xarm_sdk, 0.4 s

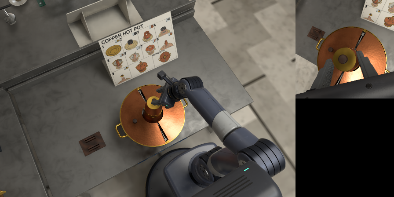R 405 87 1135, 37 34 -86, 68 -73 0, 49. Base. Camera 56 339 2195, 32 -19 -93, -45 -89 3
arm.set_servo_cartesian([405.4, 86.8, 1134.7, -179.9, -30.1, 42.8])
arm.set_gripper_position(378)
base.move(0.0, 0.0, 0.0)

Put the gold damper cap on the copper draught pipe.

arm.set_servo_cartesian([407.4, 22.3, 1181.6, -180.0, -29.8, 35.1])
arm.set_gripper_position(544)
base.move(0.0, 0.2, 0.0)
